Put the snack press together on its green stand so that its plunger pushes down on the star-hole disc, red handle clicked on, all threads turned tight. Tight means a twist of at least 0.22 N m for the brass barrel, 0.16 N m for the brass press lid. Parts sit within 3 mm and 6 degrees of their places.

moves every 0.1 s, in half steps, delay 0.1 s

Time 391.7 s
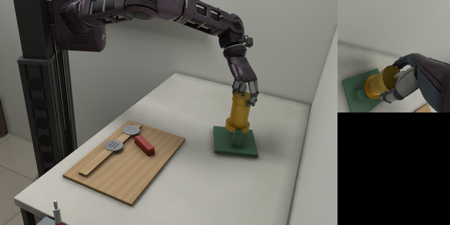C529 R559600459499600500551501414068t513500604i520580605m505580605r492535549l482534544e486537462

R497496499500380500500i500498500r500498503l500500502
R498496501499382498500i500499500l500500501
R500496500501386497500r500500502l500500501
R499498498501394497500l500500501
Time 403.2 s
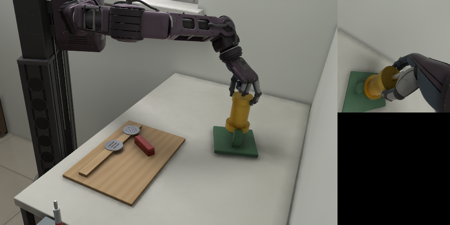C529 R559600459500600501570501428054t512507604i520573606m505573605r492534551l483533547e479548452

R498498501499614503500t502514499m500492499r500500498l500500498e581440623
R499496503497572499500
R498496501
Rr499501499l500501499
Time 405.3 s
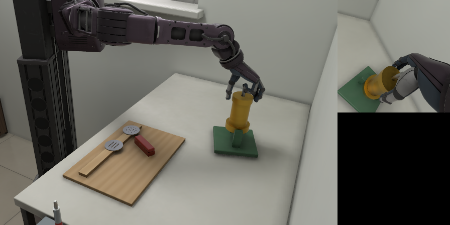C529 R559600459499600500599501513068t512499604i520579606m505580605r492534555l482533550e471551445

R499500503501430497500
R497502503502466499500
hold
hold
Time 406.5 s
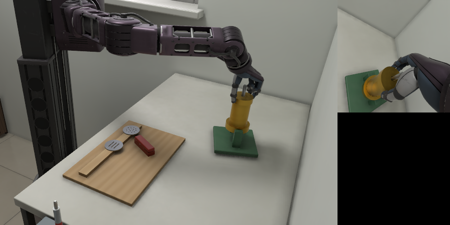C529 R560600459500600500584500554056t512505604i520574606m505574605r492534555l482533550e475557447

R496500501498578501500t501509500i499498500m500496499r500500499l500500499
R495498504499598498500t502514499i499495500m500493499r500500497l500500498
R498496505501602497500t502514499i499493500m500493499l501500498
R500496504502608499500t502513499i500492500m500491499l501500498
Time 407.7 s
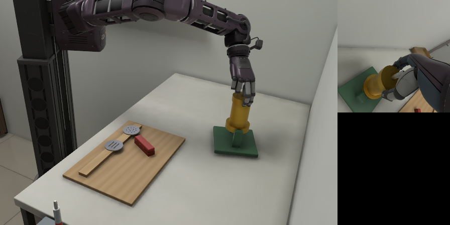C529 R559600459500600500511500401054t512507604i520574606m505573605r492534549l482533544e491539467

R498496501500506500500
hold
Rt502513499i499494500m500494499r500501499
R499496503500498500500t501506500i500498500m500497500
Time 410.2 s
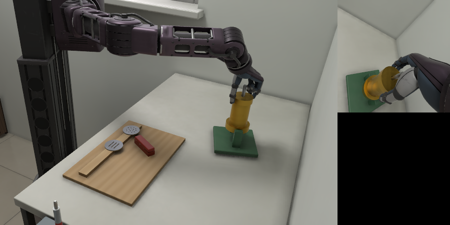C529 R559600459500600500582500557067t513500604i520579606m505579605r492534555l482533550e476557448

R499498503500504500500t500506500m500495500
R499498503500506500500t500506500i500497500m500495500
R498498501498506501500t500501500i500496500m500495500
R498498501498512501500m500500499
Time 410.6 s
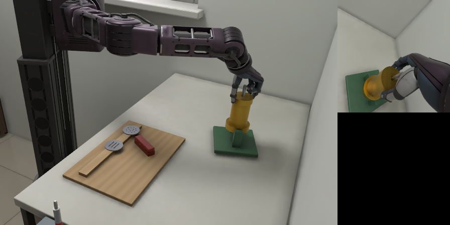C529 R560600459500600500583500555057t513505604i520575606m505574606r492534555l482533550e475557448

R498498501498544501500t500502501i500501500m500499500
R496498501500578500500t500508500i500499500m500497499l501500499
R497498503502598499500t501514500i499496500m500494500r500500498l501500498
R498498505501602497500t502515499i499493500m500492499
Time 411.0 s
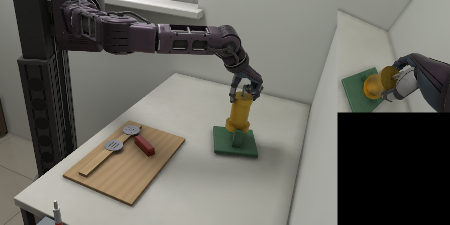C529 R560600458499600499595501532056t512505605i520574606m505574605r492534555l482533550e472555445

R500498504499606498500r500500498l501500498
R500498504500614500500r499500498l500500498
R500498504500622500500m500492499r499500498e553474541
R500498504500624500500r500500498l500500498e569460561
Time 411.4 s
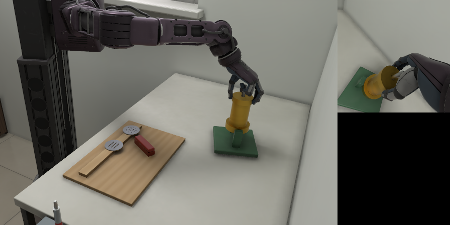C529 R559600458500600500593500462054t512507605i520574606m505573605r492534553l483533547e473551447

R500498504498626501500e579442585
R499500503498626501500t503514499r500500498l500501498e587432612
R499498503498614501500e581440623
R501496502498572501500
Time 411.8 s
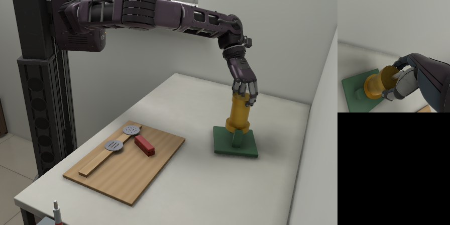C529 R559600459500600501535501406054t512507605i520574606m505573605r492534550l482533545e487542461

R501496502500530500500r500501498l500501498
R500496500500506500500
R498496501
Rt503514499i500495500m500494499r500501499
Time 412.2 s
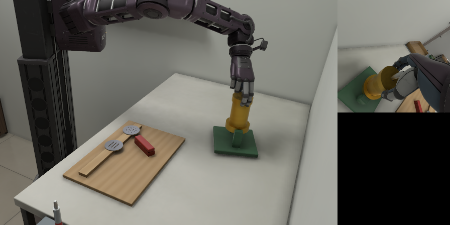C529 R559600459500600500504500400054t512506605i520573606m505572605r492535548l482535543e493538472

R499496503500498500500t501506500i500498500m500498500
R499496503500496500500t500499500i500501500m500501500r500500501e499492503
R499496503500492500500t500498500i500503500m500503500r500499501
R499498503500486500500t500496500i500505500m500505500
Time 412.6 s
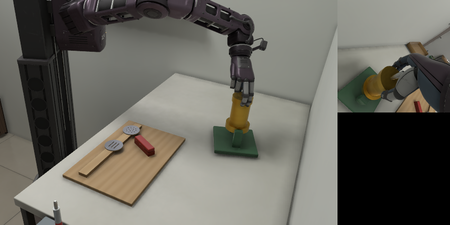C529 R559600458500600500505500400056t512505604i520573606m505573605r492535547l482535543e493537472

R499500503501456502500t500495500i500506500m500506500r500500502l500500502
R499500503503416501500i500503500r500500502l500499503e446500429
R497498503503388501500r500499505l500498505e425530397
R494498502502380499500e418562391
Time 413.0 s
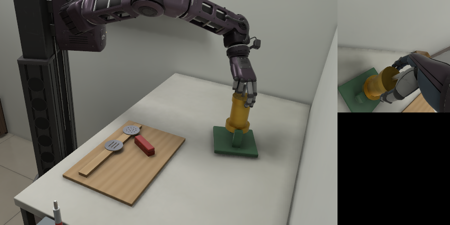C529 R560600459499600500534500406067t512500605i520579606m505579605r492535550l482534544e488536466

R498498501499378498500r500500503l500500503e423572408
R497498499499376498500r500500502l501500501
R498498501499382498500l501500501
R498496501502390499500r500500502l500500501
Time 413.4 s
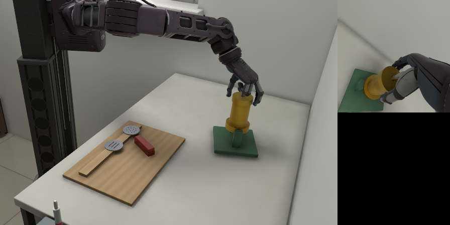C529 R559600459499600500592501460068t512499604i520579606m505579605r492534554l482533548e474547448

R500498500502396499500l500500501
R500498500502398499500l500500501
R501500502499402498500e536542516
R499500503499430498500
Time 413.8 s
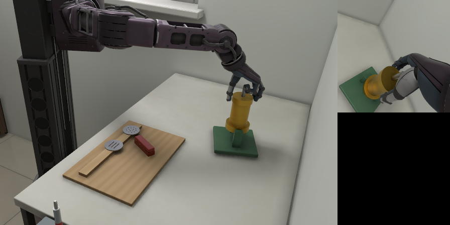C529 R559600458499600500596501529068t512499604i520579606m505579605r492534556l482533550e472553446

R497500503500466500500
hold
hold
hold
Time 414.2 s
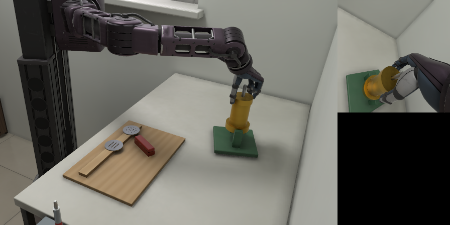C529 R559600459500600500582500557068t512499604i520579606m505579605r492534556l482533550e476557448

Rt501505500i500497500m500495500
R501500502500502500500
R499500503500504500500t500505500i500497500m500495500
R499500503499506498500t500505500i500497500m500495500
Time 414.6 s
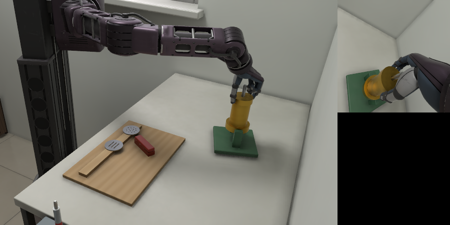C529 R560600459500600500582500557060t513503604i520576606m505575605r492534556l482533550e476557448

R498498501499506498500t500505500i500497500m500495500
R498498501500512500500t501500500i500497500m500498500
R498498501501544502500t500499500i500497500m500501500
R496498501500578500500t500503500i500501500m500499500
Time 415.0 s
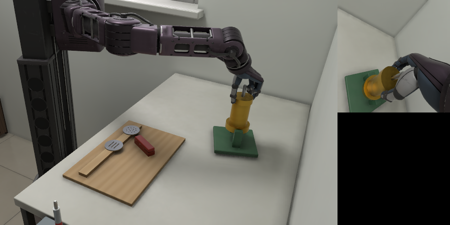C529 R560600459500600500586500551057t513504604i520574606m505573605r492534556l482533550e475557447

R496498501499598498500t500510500i500499500m500496499r500500499l500500499
R497498503499602498500t501515500i499495500m500493499r500500497l500500498
R499498503500608500500t501514499i499493500m500491499l501500498
R499498503500616500500i499492500l501500498
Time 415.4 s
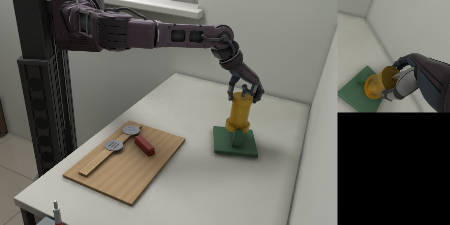C529 R559600459499600500600501490055t512507605i520574606m505574605r492534554l482533549e471553445

R499498503499622498500m500490499r500500498l501501498e550478538
R499498503499624498500r500500498l500500498e564458558
R499498503499626498500m500491499r500500498l500500498e578442583
R497500503498626501500e584434609
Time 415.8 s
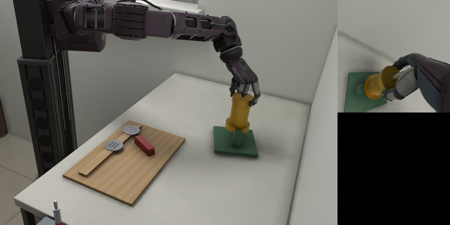C529 R559601459500600500562501422054t513507604i520573606m505573605r492534551l483533546e479548452

R496498501498614501500i500494500r500500498l500500498e578440620
R498496501499570498500
R498496501499530498500
Rt500513499r499501498l500501499
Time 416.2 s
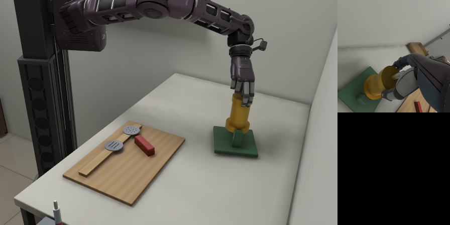C529 R560601459500600500505500400054t513507604i521573606m506573605r492534549l482533544e493538471

hold
Rt500513499i499495500m499493499
R497496503500496500500t500506500i499498500m500497500r501500500
R497496503500494500500t500499500i500501500m500501500r501499501l500499501
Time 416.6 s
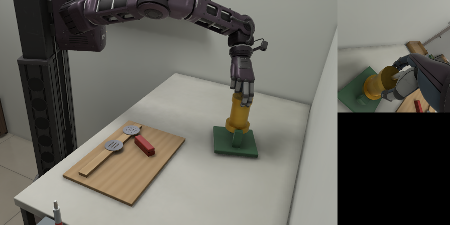C529 R559601459500600500504500400054t513506604i521573606m505573605r491534548l482534543e493538472

R496496501500490500500t500497500i500503500m500503500e495492498
R498496501500486500500t500495500i500504500m500504500
R499498503500456500500t499493500i500506500m500505500r500500502l500500501
R499500503500418500500t499495500i500503500l501499502e446502429
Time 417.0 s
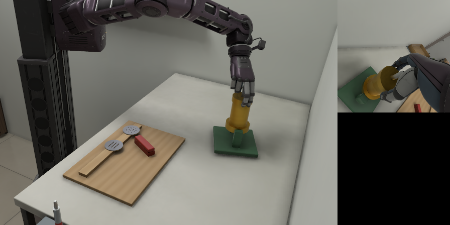C529 R559600459500600500512500401062t513502604i520577606m505576606r492533549l482533544e492536471

R496500501502388499500t499498500r499501504l501500504e425528397
R496498501502380499500r499500503e419560392
R498498501502376499500t500501500r500499503e423570408
R500498500499376498500r500500502l500500502
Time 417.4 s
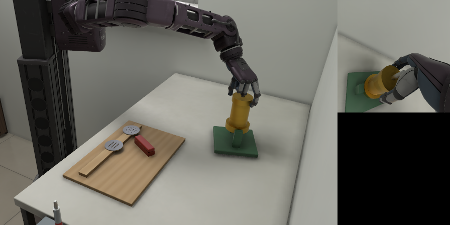C529 R559601459499600500575501433068t512499604i521579606m506579606r492534553l482533548e480541455

R500498500499380498500r500500502
R500496500501390497500
R500498500502396499500
R500498500500398500500
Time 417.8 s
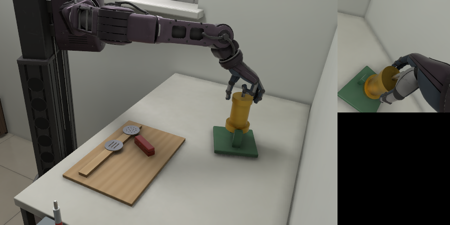C529 R559600459499600500600501505067t512499604i521579606m506579606r492533555l482533550e471550446

R501498502499402498500e536544516
R500498504501430497500
hold
R497498503500492500500
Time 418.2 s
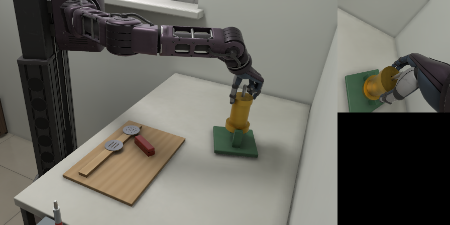C529 R560600459500600500583500556067t512499604i521579606m506579606r492533555l482533550e475557448

hold
hold
R498500501t500505500i499496500m500496500
R498500501500502500500
R498500501500504500500t500505500m500495500
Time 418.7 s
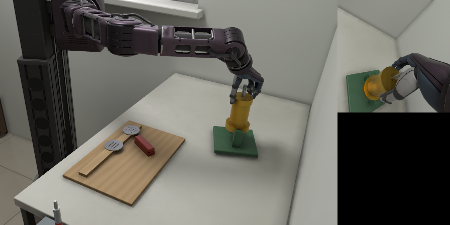C529 R560600459500600500582500557066t513500604i520578606m506579606r492533555l482533550e476557448

R499498503500506500500t500505500i500496500m500495500
R499498503499506498500t500505500m500495500
R498498501497512499500t500501500i500497500m500495500
R496498501498544501500t500503500i500501499m500499499
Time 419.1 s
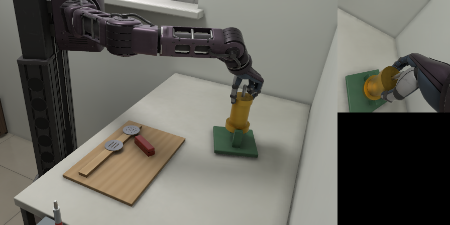C529 R560600459500600500584500555056t512504604i520573606m505573606r492533555l482533550e475557448

R496498501498578501500t501508500i500498500m500497499r500500499
R496498501500598500500t501514500i500495500m499494499r500500498l500500498
R497498503501604497500t501514499i499493500m499492499r500500497
R499498503501606497500t501514499i499492500m500490499l501500498
